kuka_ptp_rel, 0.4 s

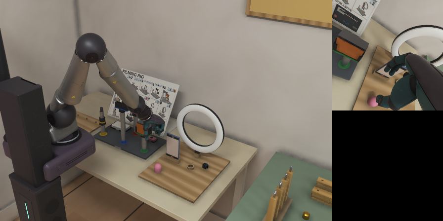R joints 84 31 48 130 -2 -2 -37, 396 -194 926, 0 1 -100, 99 -13 0, 53, tips 15 13 124, 23 81 125, 7 81 126, -10 40 66, -21 39 59. Torso joints 704. Base. Camera -679 -1016 1781, 72 50 -47, 58 -81 2

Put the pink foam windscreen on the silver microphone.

PTP_REL {A1 -1.19, A2 11.20, A3 -7.74, A4 -3.24, A5 -4.18, A6 -5.98, A7 -3.60}
GRIP(53.5)
